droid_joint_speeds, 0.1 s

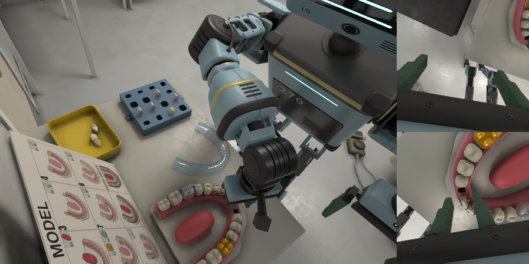R joints 138 -4 -105 69 -68 82 10, 521 80 91, 0 0 -100, 86 -51 0, 32. L joints 155 52 -100 106 -65 101 -126, 462 273 224, 0 0 -100, 0 -100 0, 110. Torso joints 355. Base. Camera 788 126 644, -48 -38 -79, -73 67 12

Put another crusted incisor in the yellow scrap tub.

[-0.07, 0.17, 0.04, 0.28, -0.13, -0.05, -0.64, 0.71, 0.00, 0.00, 0.00, 0.00, 0.00, 0.00, 0.00, 0.00, 0.000, 0.000, 0.000, 0.00]
